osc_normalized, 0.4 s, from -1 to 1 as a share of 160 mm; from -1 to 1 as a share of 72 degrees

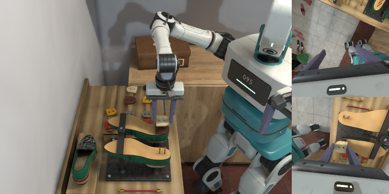R 462 -86 1055, 0 0 -100, 87 -49 0, 52. L 323 301 1219, 0 0 -100, 0 -100 0, 128. Camera 908 566 1857, -37 -65 -66, -87 49 0

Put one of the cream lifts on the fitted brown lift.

[0.003, -0.001, -0.032, 0.000, 0.000, 0.000, 0.33, 0.000, 0.000, 0.000, 0.000, 0.000, 0.000, -1.00]
